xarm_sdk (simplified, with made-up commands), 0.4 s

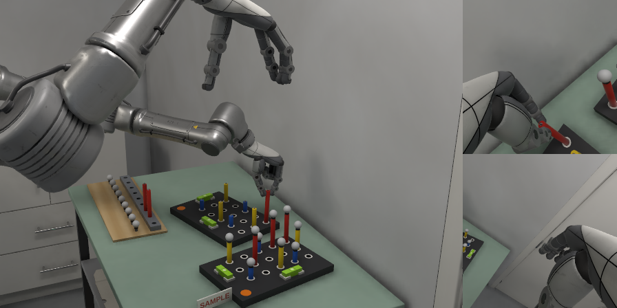R 538 -427 564, 0 0 -100, 100 0 0, 104, tips 9 -10 133, 25 112 135, 7 113 135, -11 113 131. L 835 58 115, 1 0 -100, -99 13 -1, 0, tips 17 -39 134, 17 -62 136, 7 -49 68, -12 -47 60. Base. Camera 148 -1282 792, 37 86 -36, 92 -40 0
right.set_servo_cartesian([538.5, -427.0, 563.8, -179.9, -0.1, 90.0])
right.set_gripper_position(850)
right.move_thumb(8.8, -10.0, 133.1)
right.move_index(24.9, 112.2, 134.9)
right.move_middle(6.5, 112.7, 135.3)
right.move_ring(-11.4, 113.1, 131.3)
left.set_servo_cartesian([835.4, 57.8, 114.9, -179.6, 0.1, -97.3])
left.set_gripper_position(0)
left.move_thumb(16.7, -39.2, 134.0)
left.move_index(17.1, -61.8, 135.6)
left.move_middle(7.2, -48.8, 67.7)
left.move_ring(-11.6, -47.1, 60.0)
base.move(0.0, 0.0, 0.0)

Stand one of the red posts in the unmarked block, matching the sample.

right.set_servo_cartesian([538.4, -427.1, 563.8, -179.9, 0.0, 90.0])
left.set_servo_cartesian([836.2, 57.7, 109.8, -179.6, 0.2, -97.3])
left.move_thumb(16.7, -53.2, 129.5)
left.move_index(19.8, -47.2, 130.1)
left.move_middle(7.1, -48.3, 68.0)
left.move_ring(-11.1, -46.5, 60.1)
